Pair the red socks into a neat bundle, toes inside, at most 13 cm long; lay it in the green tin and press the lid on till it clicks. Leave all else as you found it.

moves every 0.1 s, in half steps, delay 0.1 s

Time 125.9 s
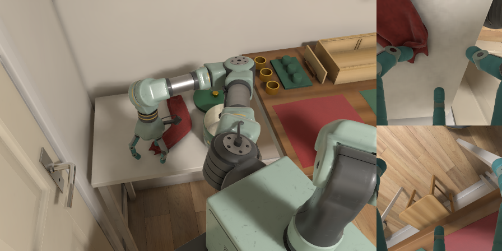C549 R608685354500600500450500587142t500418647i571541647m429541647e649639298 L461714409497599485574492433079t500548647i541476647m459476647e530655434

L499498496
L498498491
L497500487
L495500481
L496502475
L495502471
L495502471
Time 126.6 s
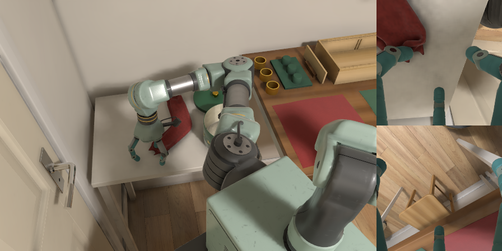C549 R608685354500600500450500587142t500418647i571541647m429541647e649639298 L460715406497599485574492433079t500548647i541476647m459476647e528656435

L495502471
L494500477
L495500481
hold
hold
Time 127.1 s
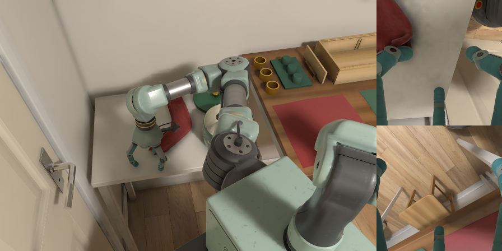C549 R608685354500600500450500587142t500418647i571541647m429541647e649639298 L460715402497599485574492433079t500548647i541476647m459476647e526656435

hold
hold
L500490497t500496500i496502500m504502500
L499482498t500488500i490506500m510506500
L500468500502502499500t500488500i490506500m510506500
L500458503502504499500t500488500i490506500m510506500
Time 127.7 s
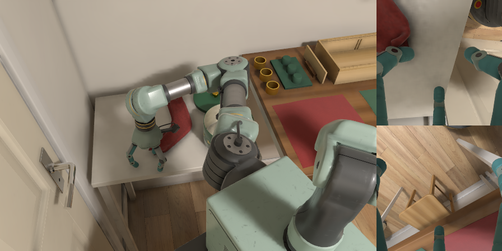C549 R608685354500600500450500587142t500418647i571541647m429541647e649639298 L460714401497599485574492433066t500541647i536479647m464479647e526655435

L503458513505512496500t500496499i494503499m506504499
L507464525506520495500t500497500i497501500m503502500
L511472540511532494500t500496499i495503499m505503499
L515480547512538493500t500490497i489507496m511506496e521460501
L516484552513542494500t500498499i497502499m503502499
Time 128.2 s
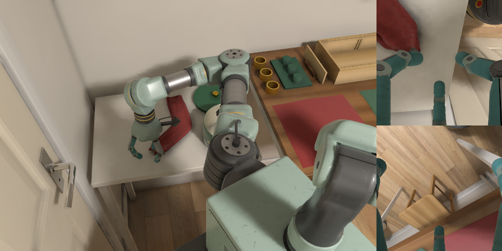C549 R608685354500600500450500587142t500418647i571541647m429541647e649639298 L461708406498599489566493425046t500531646i527484646m473485646e527648436

L516486552513544494500t500503501i503498501m497498501
L514488550513542494500
L513488546512538496500
L510492535510530497500
L506492523507520499500
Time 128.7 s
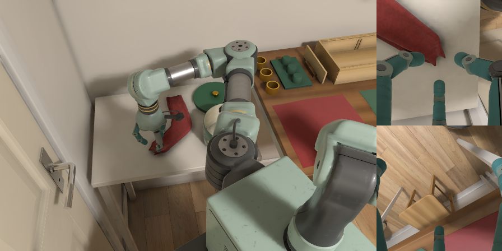C549 R608685354500600500450500587142t500418647i571541647m429541647e649639298 L464706416500600497543498410047t500532646i527484646m473484646e531642436

L503494513504512499500
hold
hold
hold
hold
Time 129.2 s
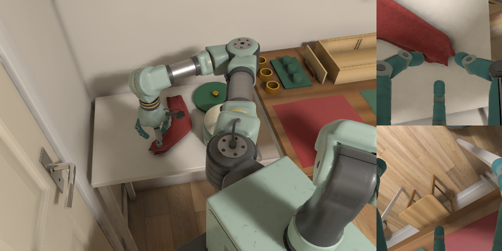C549 R608685354500600500450500587142t500418647i571541647m429541647e649639298 L464705419500600500536500407047t500532646i528484646m473484646e531641436

L499502496
L498508497
L496520495
L493532495
L492544493
L491552492
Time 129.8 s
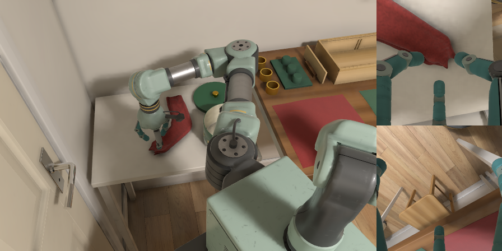C549 R608685354500600500450500587142t500418647i571541647m429541647e649639298 L464709418500600500536500407047t500532646i528484646m473484646e531643436

L491552492
L491548492t500496500i497502500m503502500
L492536493i496502500m504502500
L493526495t500496500i496502500m504502500
Lt500496500i496502500m504502500
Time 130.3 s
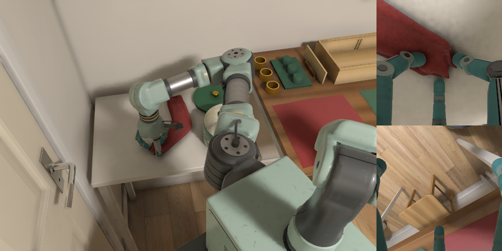C549 R608685354500600500450500587142t500418647i571541647m429541647e649639298 L462719417500600500536500407040t500528646i525486646m476486647e528650436

Lt500496500i496502500m504502500
Lt500496500m504502500
Lt500496500i497502500m504503500
Lt500496500i497502501m504503500
Lt500496500m504503500
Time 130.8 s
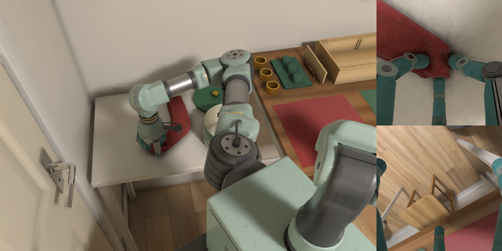C549 R608685354500600500450500587142t500418647i571541647m429541647e649639298 L462719417500600500536500407029t500522646i521488646m481489647e528650436

Lt500496500i497501501m505502500
Lt500496500i497502500m505502500
Lt500496500i496502500m505502500
Lt500496501m505503500
Lt500496500i497502501m505503500
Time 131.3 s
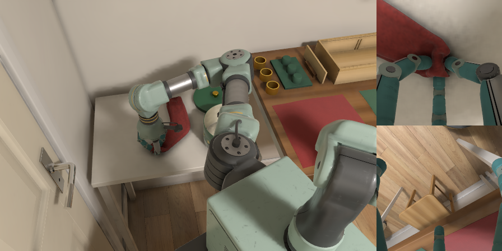C549 R608685354500600500450500587142t500418647i571541647m429541647e649639298 L462719417500600500536500407017t500516647i516491646m487492647e528650436

Lt500495500i497501501m505503500
Lt500494500i497502501m506503500
Li496502500m506504499
Lt500494500i500499500m507504499
Lt500493499m503502498
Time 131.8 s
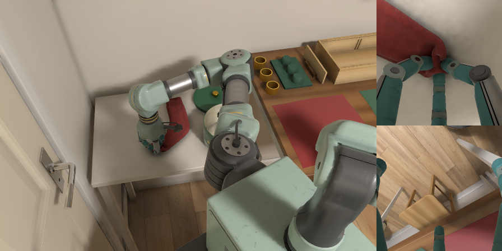C549 R608685354500600500450500587142t500418647i571541647m429541647e649639298 L462719417500600500536500407010t500511648i515492647m491495649e528650436

Lt500492499
Lt500492496i492505497m511507494
Lt500487492i484509493m518512489
Lt500483489i479513488m524516484
Lm523515484
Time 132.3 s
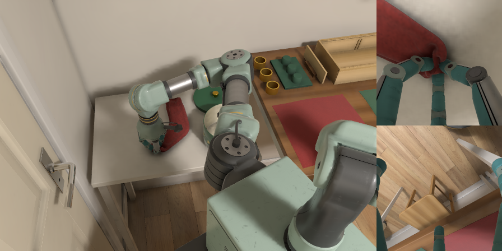C549 R608685354500600500450500587142t500418647i571541647m429541647e649639298 L462719417500600500536500407005t500508647i512493646m493494648e528650436

hold
L503500498i482510489
L502496499
L502486499
L503474500
L505458506500498500500
L508444514
L510442515500496500500
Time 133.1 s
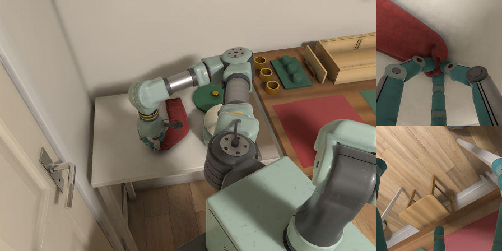C549 R608685354500600500450500587142t500418647i571541647m429541647e649639298 L463715418500600500537500407005t500508647i512493646m493494648e529648436

L508450514
L505466509
hold
L501490502
hold
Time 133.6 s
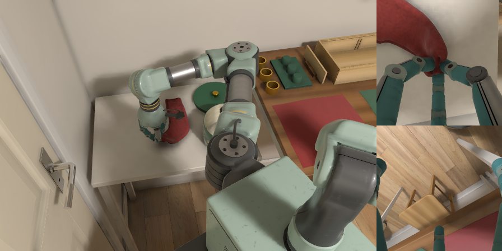C549 R608685354500600500450500587142t500418647i571541647m429541647e649639298 L464708421500600500538500407005t500508647i512493646m493494648e531644436

hold
hold
L504490505500496500500
L508482514500494500500
L517466530500486500500
L525456547502480499500
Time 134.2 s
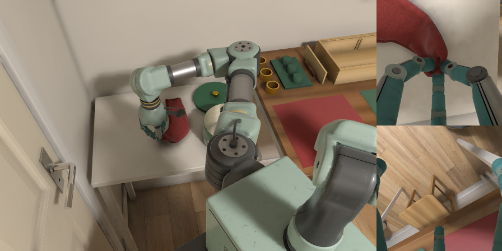C549 R608685354500600500450500587142t500418647i571541647m429541647e649639298 L465707422500600499540499408005t500508647i512493646m493494648e532644436

L533456563502472499500
L539466574502468499500
L540484576500466500500
L539502574500466500500
L534518565500470500500
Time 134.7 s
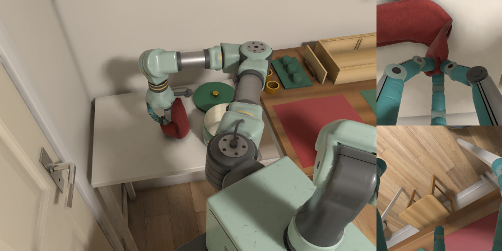C549 R608685354500600500450500587142t500418647i571541647m429541647e649639298 L471701435500600500556500417005t500508647i513494646m493494648e539643434

L531528555500474500500
L525528544500482500500t500490493i487506493m514510489
L520526535503488500500t500502497i497501498m501502496
L514522527503492500500t500510499i504497501m491496499
L513518523502494499500t500511500i505495501m489495500e511520494
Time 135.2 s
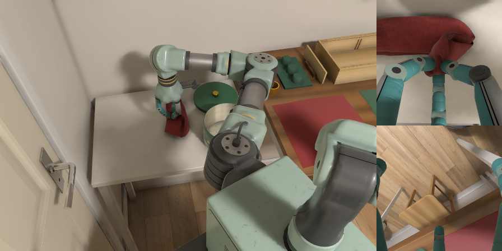C549 R608685354500600500450500587142t500418647i571541647m429541647e649639298 L476706445500600499567500426007t500511646i513494645m492495646e544651432

L512516521t500510500i505495501m489494500
L509514518500496500500t500504500i502498500m495497500
L508510514m499499500
L505506509t500499500
Lm501501500
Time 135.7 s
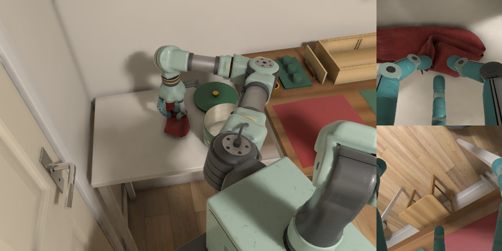C549 R608685354500600500450500587142t500418647i571541647m429541647e649640298 L479710449500600500569500428025t500521646i518490646m482489646e545655431

L501500502
hold
hold
hold
L501496502
L505498506
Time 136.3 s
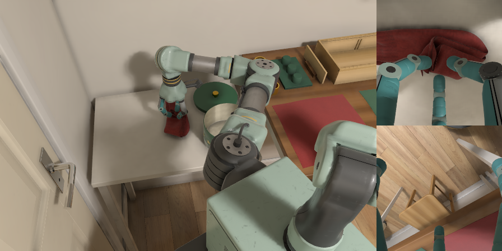C549 R608685354500600500450500587142t500418647i571541647m429541647e649640298 L479710450500600500569500428024t500520646i518490646m483490646e546656430

L508500517
L514502527
L518500539
L517496547500506500500t500505500i505498500m495497500
L511486555500514500500t500513500i511494500m489493500
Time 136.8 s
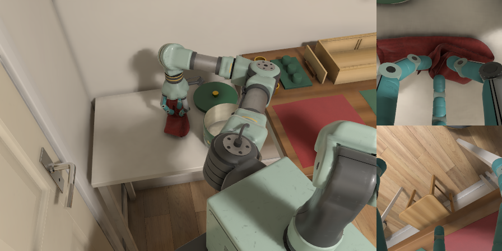C549 R608685354500600500450500587142t500418647i571541647m429541647e649640298 L481711455500600500569500428026t500521646i518489646m482490646e546657430

L501476558502522499500
L492466560502528499500
L484462557502532499500
L485466545500528500500
L487474531501522502500
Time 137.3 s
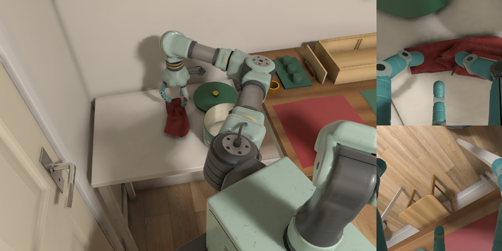C549 R608685354500600500450500587142t500418647i571541647m429541647e649640298 L480706467500600499556499417050t500533646i528484646m472483646e541652433

L494484518
hold
hold
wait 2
L496496501500504500500t500504500i504498500m496498500
L494494505500508500500
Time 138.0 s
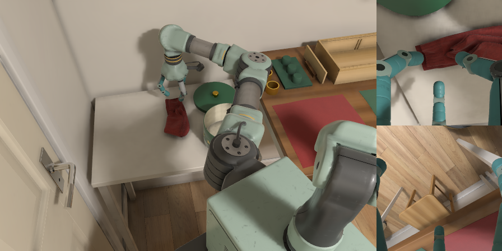C549 R608685354500600500450500587142t500418647i571541647m429541647e649640298 L480704469500600500551500414050t500533646i529484646m472483646e539651433

L487494516500516500500
L483492524502524499500
L478492530502530499500
L477492532502530499500
L480492526500526500500
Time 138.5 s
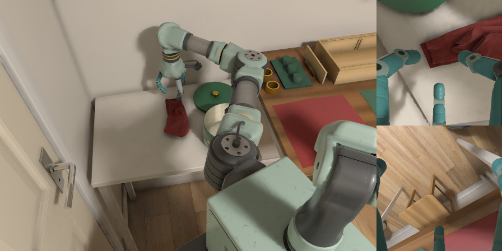C549 R608685354500600500450500587142t500418647i571541647m429541647e649640298 L477704473500600500542500409058t500537646i532482646m468481646e536650434

L485494520500520500500
L490494510
hold
hold
hold
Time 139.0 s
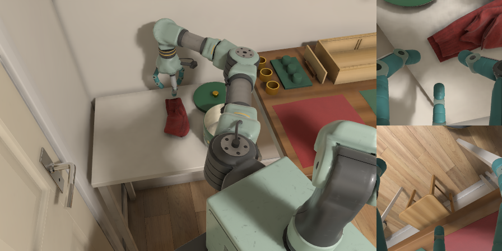C549 R608685354500600500450500587142t500418647i571541647m429541647e649640298 L475703477500600500530500404058t500537646i532482646m468481646e531648435

hold
L500502497i499500500m501501500
L500510497t500496500i494503499m506504499
L500524497t500498500i497501500m502502500
L499538496t500497500i495503499m504503499
L499550496t500491498i489507497m511506497
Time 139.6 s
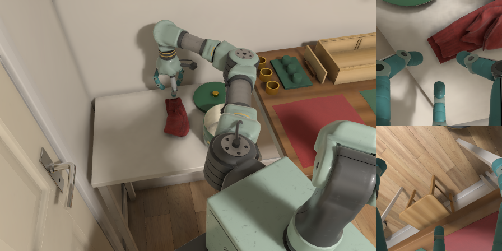C549 R608685354500600500450500587142t500418647i571541647m429541647e649640298 L475706477500600500530500405051t500535646i529483646m471484646e531651435

L499558496t500499500i498501500m502501500
L499558496t500494499i493504498m508504498
L501554494t500499501i500500502m499500502
L501542494i499501502m501501502
L499530496t500498501i499500502m501500502
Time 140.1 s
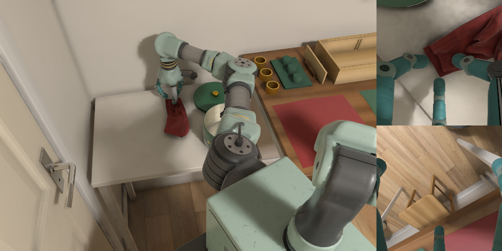C549 R608685354500600500450500587142t500418647i571541647m429541647e649640298 L475717476500600500530500404038t500528646i522487646m477487646e530658434

L500516497t500497501i497502501m503501501
Lt500496501i496502500m505502500
Lt500496500i495503500m505503500
Lt500495500i495503500m505503500
L499502498t500495500i495503500m505503500
